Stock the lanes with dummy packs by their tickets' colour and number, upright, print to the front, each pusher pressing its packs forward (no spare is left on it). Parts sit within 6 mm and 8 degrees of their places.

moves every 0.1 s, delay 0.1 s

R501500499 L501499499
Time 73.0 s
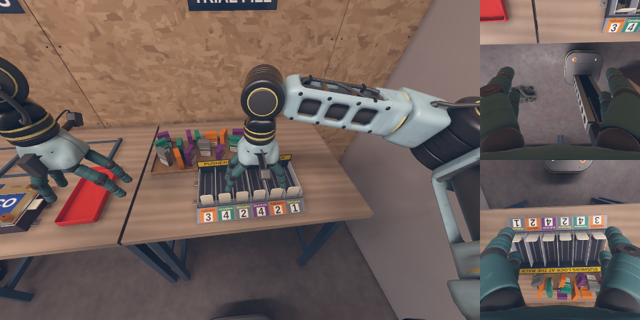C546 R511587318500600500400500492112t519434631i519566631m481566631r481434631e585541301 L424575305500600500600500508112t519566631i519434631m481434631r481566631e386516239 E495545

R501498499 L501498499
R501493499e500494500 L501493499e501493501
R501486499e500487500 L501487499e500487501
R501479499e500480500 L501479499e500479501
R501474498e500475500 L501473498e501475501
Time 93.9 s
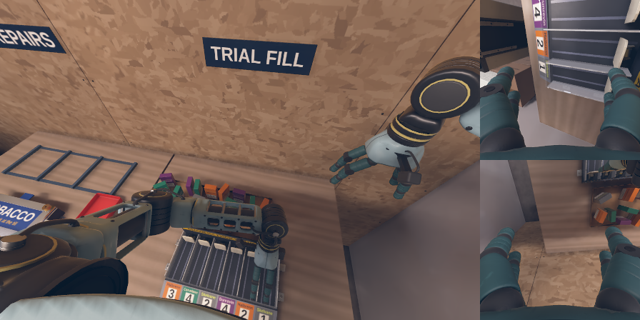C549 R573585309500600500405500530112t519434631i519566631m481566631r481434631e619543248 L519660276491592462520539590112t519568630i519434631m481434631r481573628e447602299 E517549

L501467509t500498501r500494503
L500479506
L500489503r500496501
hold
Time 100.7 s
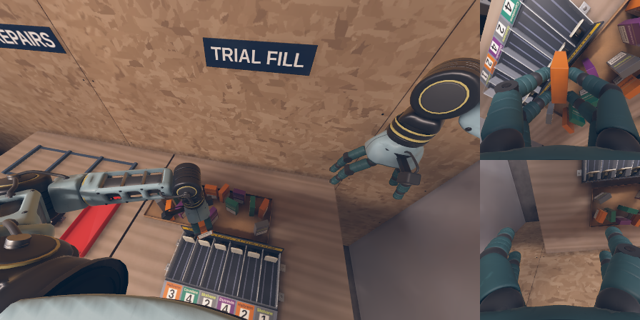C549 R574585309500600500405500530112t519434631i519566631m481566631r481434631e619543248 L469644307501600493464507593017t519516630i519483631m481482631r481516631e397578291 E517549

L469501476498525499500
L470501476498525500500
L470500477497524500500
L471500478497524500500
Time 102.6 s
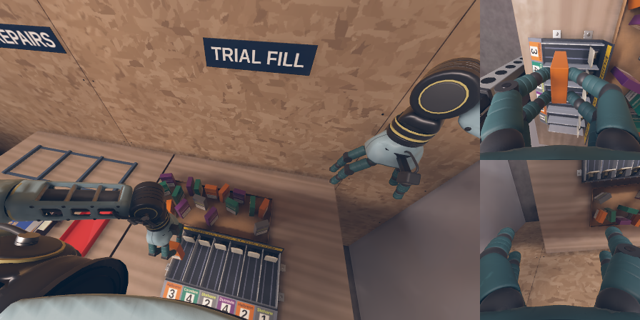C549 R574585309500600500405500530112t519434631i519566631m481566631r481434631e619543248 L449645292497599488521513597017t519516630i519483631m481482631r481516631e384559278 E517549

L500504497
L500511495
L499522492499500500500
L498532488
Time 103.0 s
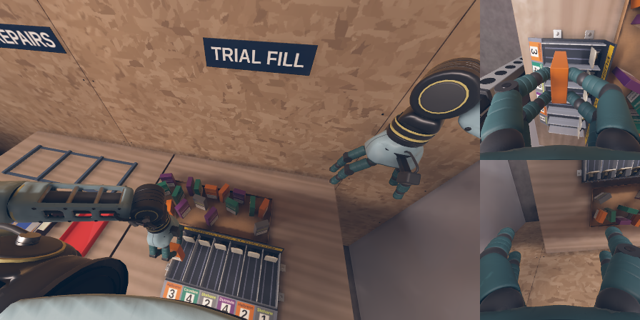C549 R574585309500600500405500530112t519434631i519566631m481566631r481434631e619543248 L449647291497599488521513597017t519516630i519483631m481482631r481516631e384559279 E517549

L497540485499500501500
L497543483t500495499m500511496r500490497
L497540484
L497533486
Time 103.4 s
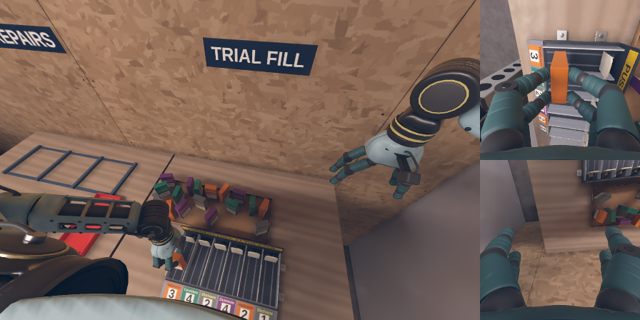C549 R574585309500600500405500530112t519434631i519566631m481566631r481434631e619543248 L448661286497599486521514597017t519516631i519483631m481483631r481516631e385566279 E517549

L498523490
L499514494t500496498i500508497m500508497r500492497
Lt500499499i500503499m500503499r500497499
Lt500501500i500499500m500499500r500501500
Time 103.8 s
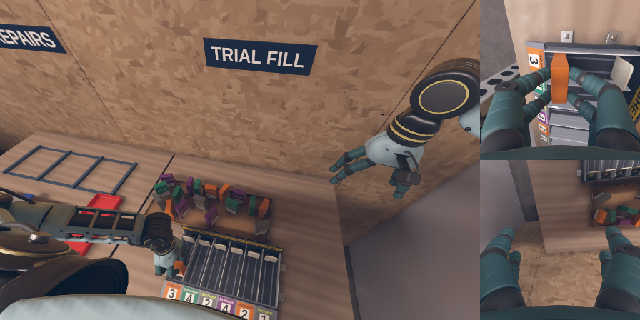C549 R574585309500600500405500530112t519434631i519566631m481566631r481434631e619543248 L447669284497599486521514597018t519517631i519483631m481483631r481516631e387571280 E517549

L500500500t500503500i500496500m500497500r500503500
L500499499t500504500i500495500m500496500r500504500
L500496499
L500491498t500503500i500499500r500503500
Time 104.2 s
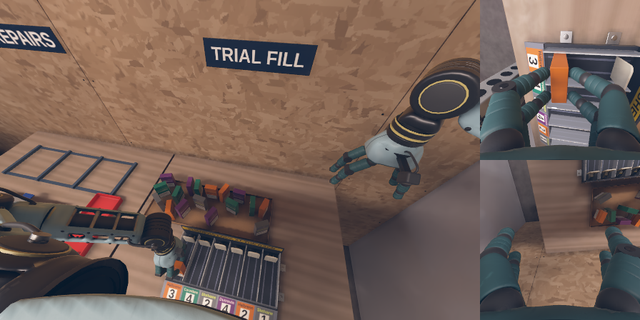C549 R574585309500600500405500530112t519434631i519566631m481566631r481434631e619543248 L447669284497599486521514597025t519520631i519479631m481479631r481520631e387572279 E517549

L500484499i500499500
L501479503t500502500i500498500m500498500r500503500
L505480516501500499500
L510485532
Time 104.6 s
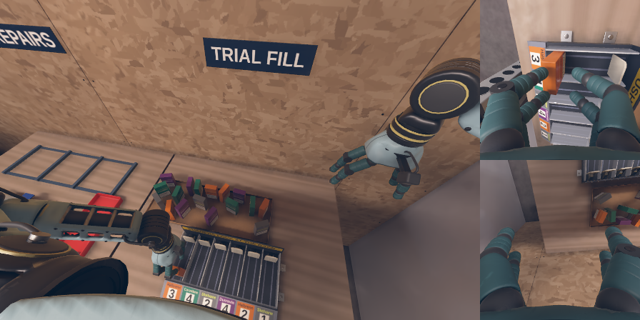C549 R574585309500600500405500530112t519434631i519566631m481566631r481434631e619543248 L447664284497599487521514597030t519523631i519477631m481477631r481522631e386569279 E517549

L514492550502500499500
L518497561503500499500
L519500567504500499500e520521523
L520500569504500499500
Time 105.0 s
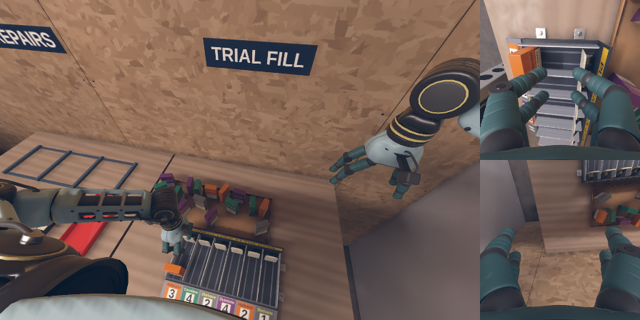C549 R574585309500600500405500530112t519434631i519566631m481566631r481434631e619543248 L452661301498599489521512597031t519523631i519476631m481476631r481524631e388571283 E517549

L520500569505499500500
L520500569505499500500
L520500568505499499500
L519500569505500499500
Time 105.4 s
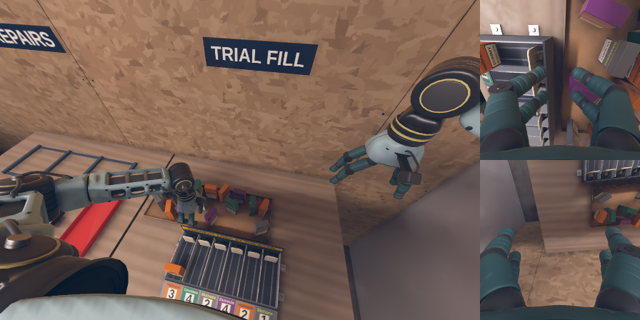C549 R574585309500600500405500530112t519434631i519566631m481566631r481434631e619543248 L459661325498600493521508598031t519523631i519476631m481476631r481524631e397578291 E517549

L519500569505500499500
L519501568
L518505562504500500500
L515509552504500500500
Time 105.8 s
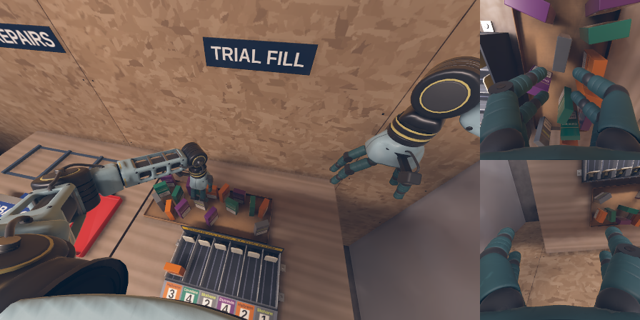C549 R574585309500600500405500530112t519434631i519566631m481566631r481434631e619543248 L465662348500600496521504598031t519523631i519476631m481476631r481524631e409584300 E517549

L510512535504500500500
L505513519
L501509507
hold
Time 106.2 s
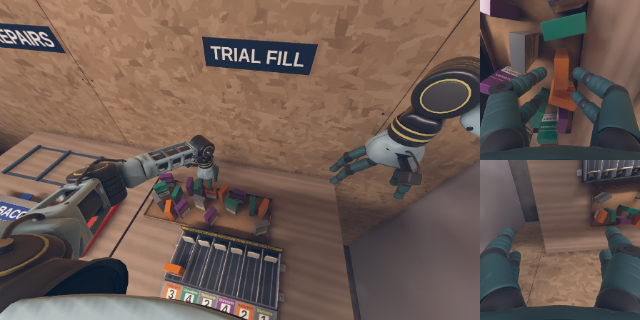C549 R573585308500600500405500530112t519434631i519566631m481566631r481434631e619543248 L469665360500600499521501598031t519523631i519476631m481476631r481524631e421586305 E517549

L499502499
hold
L500500499
hold
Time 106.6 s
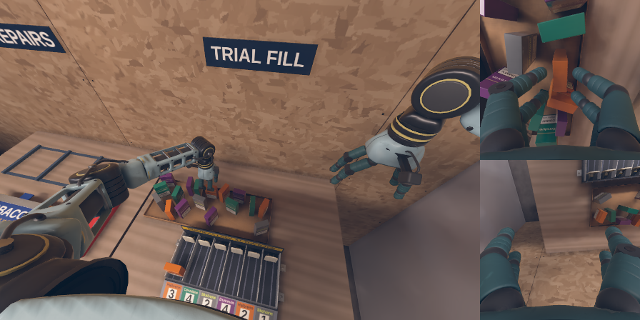C549 R573585309500600500405500530112t519434631i519566631m481566631r481434631e619543248 L469666361500600500521500598031t519523631i519476631m481476631r481524631e422587305 E517549

L500502499
L499507499501499500500
L499513498
L499517498
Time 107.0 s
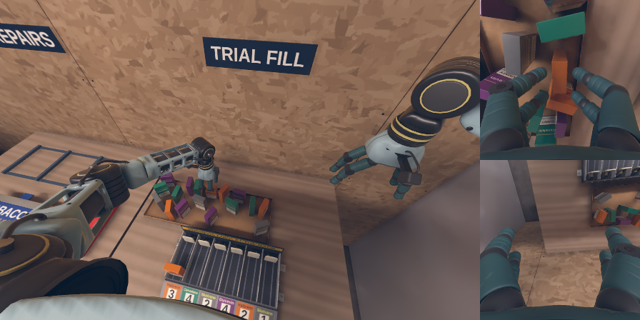C549 R573585308500600500405500530112t519434631i519566631m481566631r481434631e619543248 L469669361500600500520500598031t519523631i519476631m481476631r481524631e423588305 E517549

L500515499t500496500i500504500m500504500r500495500
L500510499
Lt500496500i500504500m500504500r500495500
Lt500496500i500504500m500504500r500496500
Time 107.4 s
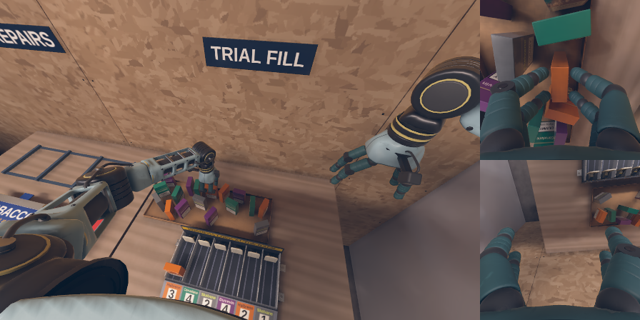C549 R573585308500600500405500530112t519434631i519566631m481566631r481434631e619543248 L469673361500600500520500598025t519520631i519479631m481479631r481520631e424589305 E517549

L500498499t500496500i500504500m500504500r500496500
L500493499i500504500m500504500
L500482499i500504499m500504499r500495498
L500467499t500496498i500508497m500509497r500490496
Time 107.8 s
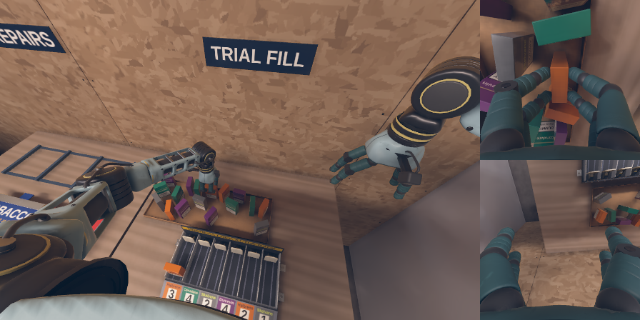C549 R573585308500600500405500530112t519434631i519566631m481566631r481434631e619543248 L469672361500600500520500598019t519517631i519481631m481482631r481518632e424589305 E517549

L499451498t500494497i500510496m500510496r500488495
L499439498m500510496r500490496
L498438492499500500500t500495498
L495446482498500500500
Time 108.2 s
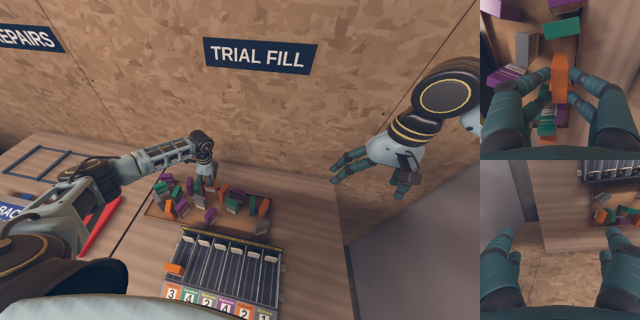C549 R573585308500600500405500530112t519434631i519566631m481566631r481434631e619543248 L469656361500600501520499598017t519516630i519483630m481483631r481516631e418584305 E517549

L491462466497500500500
L486478450496500500500
L482492437
L479499431496501501500
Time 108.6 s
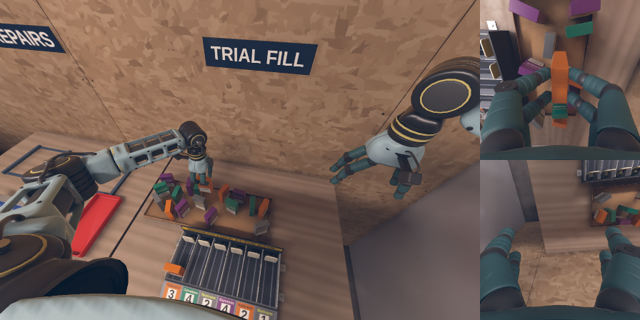C549 R573585308500600500405500530112t519434631i519566631m481566631r481434631e619543248 L465643349500600499520501598017t519516630i519483630m481483630r481516631e409578302 E517549

L479501428495501501500
L479502428495501501500
L480502428495500501500
L480502428495500501500
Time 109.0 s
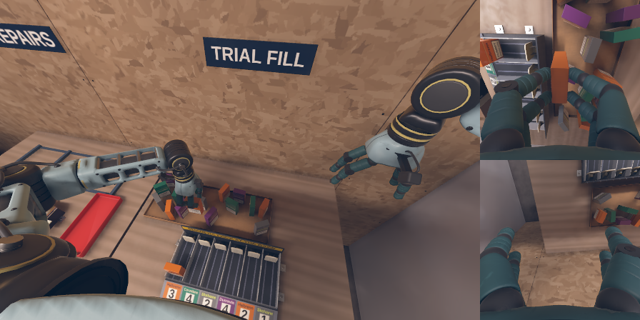C549 R574585309500600500405500530112t519434631i519566631m481566631r481434631e619543248 L459644326499600495521505598017t519516630i519483630m481483630r481516631e396573293 E517549

L480502429495501501500
L481502431495501500500
L483501440495501500500
L487501454
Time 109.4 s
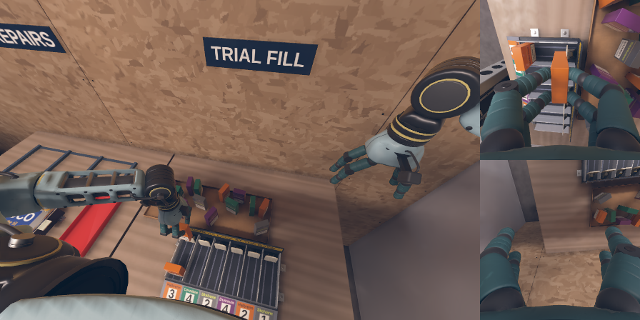C549 R574585309500600500405500530112t519434631i519566631m481566631r481434631e619543248 L452645303498600491522509597017t519516630i519483630m481483630r481516631e387565283 E517549

L492500470
hold
hold
hold
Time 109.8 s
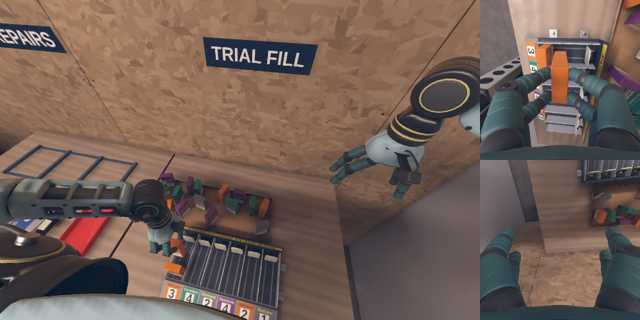C549 R574585309500600500405500530112t519434631i519566631m481566631r481434631e619543249 L449645293498599489522512597017t519516630i519483630m481483630r481516631e384559279 E517549

hold
hold
L500504498
L500511498
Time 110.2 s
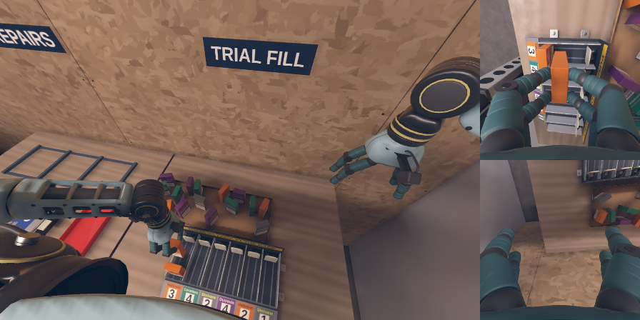C549 R574585309500600500405500530112t519434631i519566631m481566631r481434631e619543248 L449645293498599488522512597017t519516630i519483630m481483630r481516631e384559279 E517549

L500522498
L500532499
L500540499
L500544499
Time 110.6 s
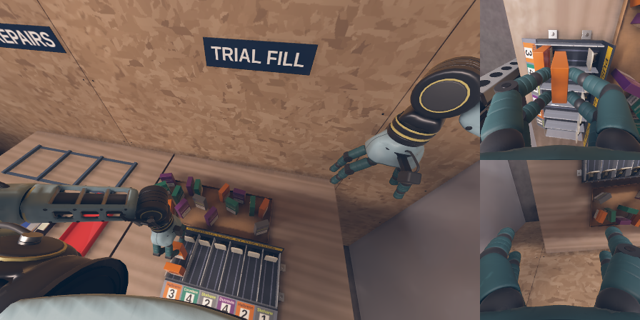C549 R574585309500600500405500530112t519434631i519566631m481566631r481434631e619543248 L449655293498599488522512597017t519516630i519483630m481483630r481516631e385565280 E517549

L500541498
L500534498e509518506
L500523498
L501513499t500497499i500507498m500507498r500493498
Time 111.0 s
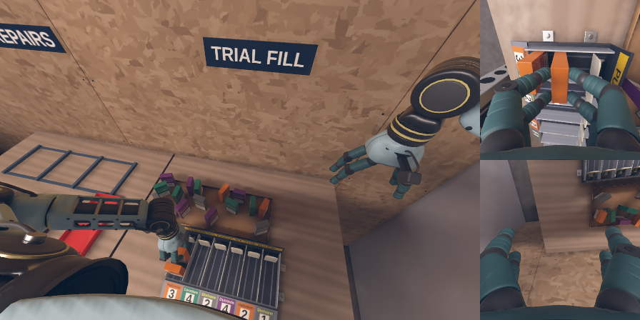C549 R574585309500600500405500530112t519434631i519566631m481566631r481434631e619543248 L449666293498599488522512597017t519516630i519483630m481483630r481516631e388571281 E517549

L500506500t500499499i500502499m500503499r500498499
Lt500501500i500499500m500499500r500501500
Lt500503500i500497500m500497500r500503500
Li500497500m500497500
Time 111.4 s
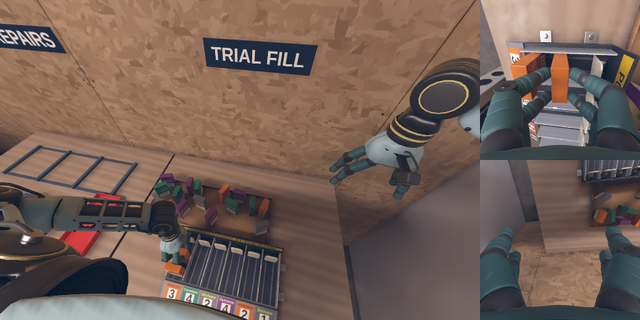C549 R574585309500600500405500530112t519434631i519566631m481566631r481434631e619543248 L449669293498599488522512597021t519518630i519481630m481481631r481518631e389573282 E517549

L500496499
L500492498t500501500m500498500r500503500
L499485499t500502500i500498500
L497480501500501500500t500503501i500497500m500497500r500504500
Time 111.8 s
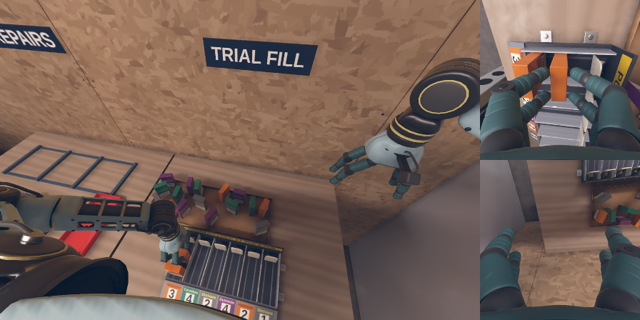C549 R574585309500600500405500530112t519434631i519566631m481566631r481434631e619543248 L449668293498599488522512597025t519520630i519479630m481479631r481520631e388572282 E517549

L489480512501505500500t500503501
L481484524501509500500
L471491539502514499500
L465496550503517498500
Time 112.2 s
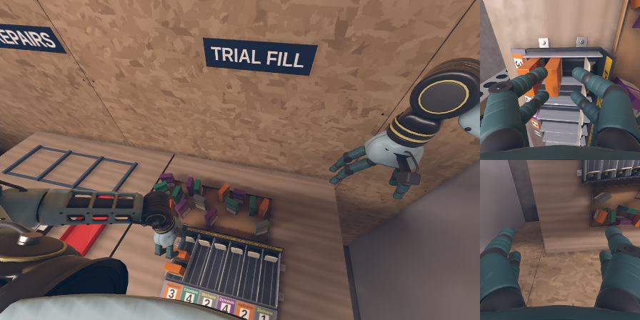C549 R574585309500600500405500530112t519434631i519566631m481566631r481434631e619543248 L444661300497599490530511595030t519523631i519477630m481477631r481524631e386565281 E517549

L461500556503519498500
L459500559504520498500
L459500559504520498500
L458500559504520498500
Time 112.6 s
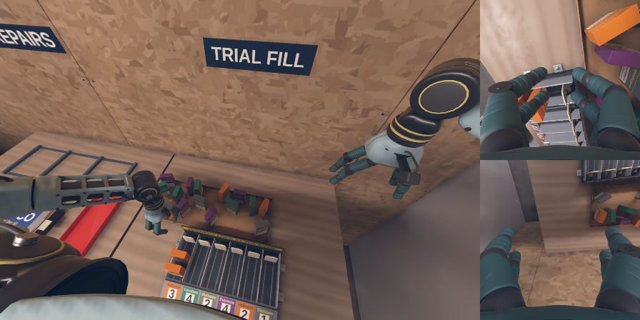C549 R574585309500600500405500530112t519434631i519566631m481566631r481434631e619543248 L432662317498600493548507587031t519523631i519476630m481476631r481524631e385563280 E517549

L459501559504520498500
L460502558504520499500
L465505551504518499500
L471509542504515499500
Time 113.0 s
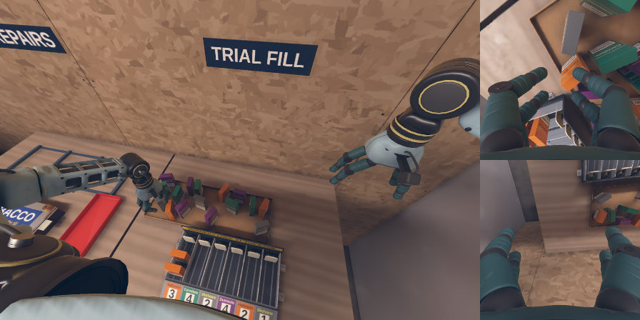C549 R574585309500600500405500530112t519434631i519566631m481566631r481434631e619543248 L417662340500600497569502572031t519523631i519476630m481476631r481524631e388566284 E517549

L481512527503510499500
L489513514
L496509504
L500504500501501501500
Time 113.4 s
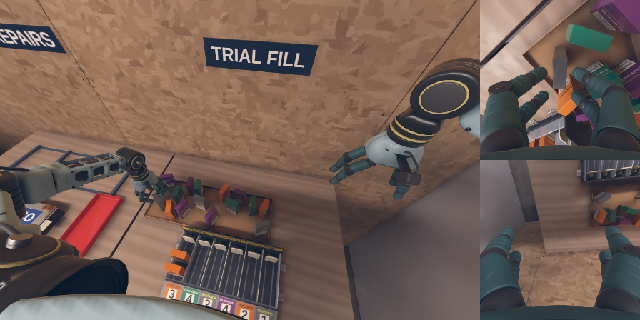C549 R574585309500600500405500530112t519434631i519566631m481566631r481434631e619543248 L412666347501600499575500566031t519523631i519476630m481476631r481524631e390569286 E517549

hold
hold
hold
hold
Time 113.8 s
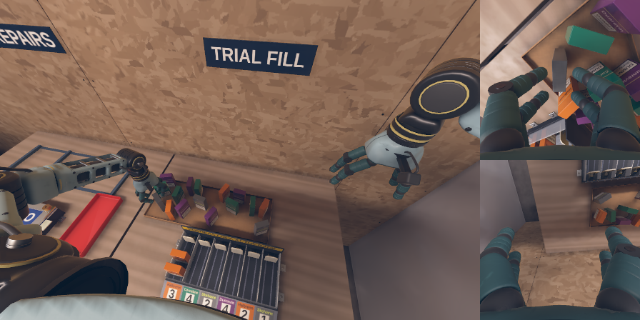C549 R574585309500600500405500530112t519434631i519566631m481566631r481434631e619543248 L412667348500600500576500565031t519523631i519476630m481476631r481524631e390570287 E517549

hold
L500505498
L500510497500501500500
L500516497
L500517498t500495500i500504500m500504500r500496500
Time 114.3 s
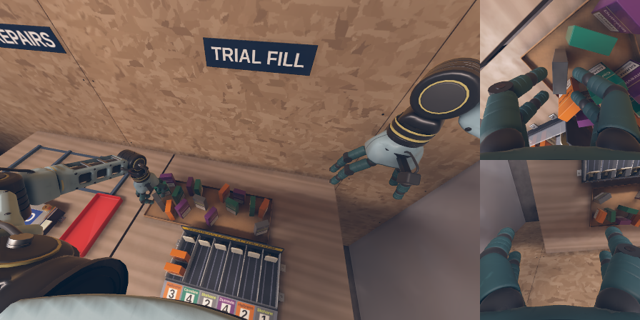C549 R574585309500600500405500530112t519434631i519566631m481566631r481434631e619543248 L412669348500600500576500565031t519523631i519476630m481476631r481524631e391571287 E517549

L500513499
L501507499t500495500m500504500r500496500
Lt500497500i500504500m500504500r500496500
Li500501500m500502500r500498500
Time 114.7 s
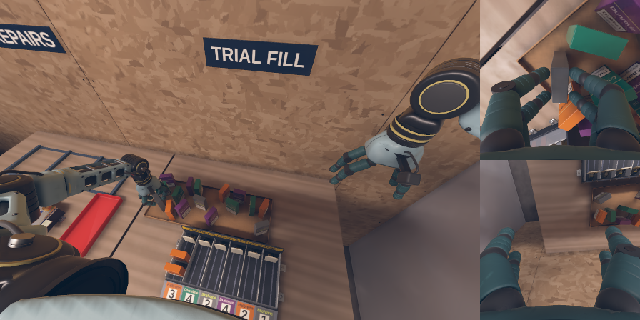C549 R574585309500600500405500530112t519434631i519566631m481566631r481434631e619543248 L412673347500600500576500565022t519518631i519480630m481480631r481520631e393574288 E517549

L500495498t500495498i500506498m500507498r500493498
L500489498t500492497i500511496m500511496r500489496
L500476499i500511497
L500462499t500494498m500509497r500491497
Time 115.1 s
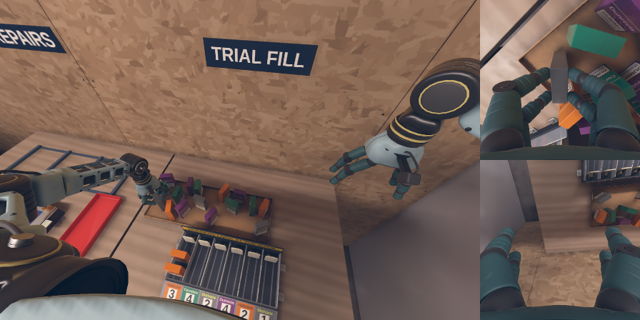C549 R574585309500600500405500530112t519434631i519566631m481566631r481434631e619543248 L411670347500600500576500565017t519516630i519482630m481483630r481517630e391572287 E517549

L501447499
L503438497i500509497
L509441491500498500500
L518450483499495500500
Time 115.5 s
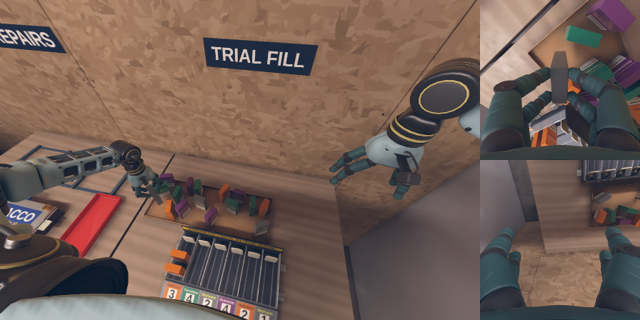C549 R574585309500600500405500530112t519434631i519566631m481566631r481434631e619543248 L412652347500600500576500565017t519516630i519482630m481483630r481517630e386562283 E517549

L530468471498492501500
L541482461497489501500
L549494454497487501500
L553499450497486501500
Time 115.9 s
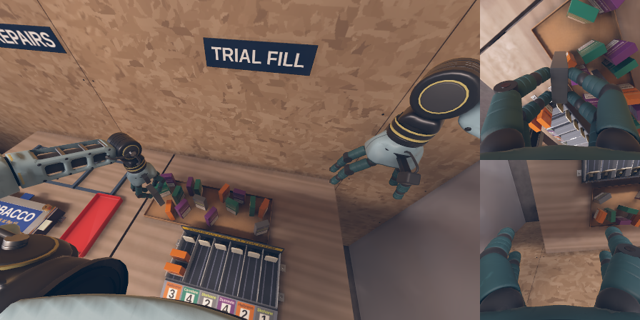C549 R574585309500600500405500530112t519434631i519566631m481566631r481434631e619543248 L424644336499600499568502573017t519516630i519482630m481483630r481517630e384557280 E517549

L554501448497485501500
L555501448497485501500
L555501448497485501500
L555501448497485501500
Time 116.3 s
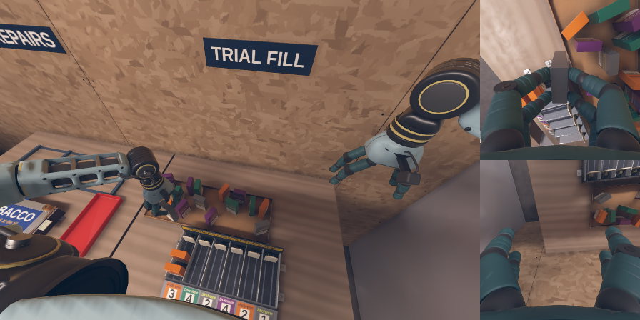C549 R574585309500600500405500530112t519434631i519566631m481566631r481434631e619543248 L440644321497600496556505583017t519516630i519482630m481483630r481517630e384558280 E517549

L554501449497486501500e514527517
L554501449497486501500e518531520
L554501450497486501500
L553501450497485501500
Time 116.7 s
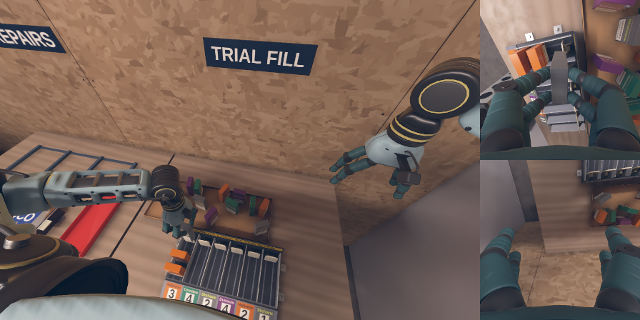C549 R574585309500600500405500530112t519434631i519566631m481566631r481434631e619543248 L458644304497600493542508591017t519516630i519482630m481483630r481517630e388567285 E517549

L551501451497486501500
L547501455498487501500
L537500465498490500500
L526500475499493500500
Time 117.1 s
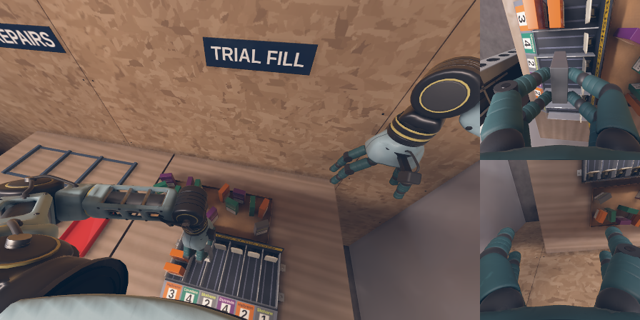C549 R574585309500600500405500530112t519434631i519566631m481566631r481434631e619543248 L476645287497599489525511596017t519516630i519482630m481483630r481517630e402584293 E517549

L513500486499496500500
L505500493
hold
hold
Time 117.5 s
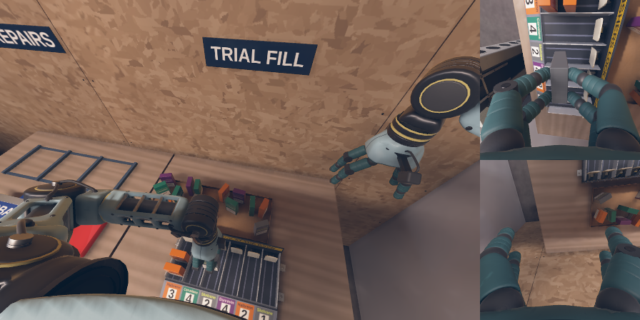C549 R574585309500600500405500530112t519434631i519566631m481566631r481434631e619543248 L479645283497599488522512597017t519516630i519482630m481483630r481517630e405587293 E517549

hold
hold
L500504499
L500511499
L500522499
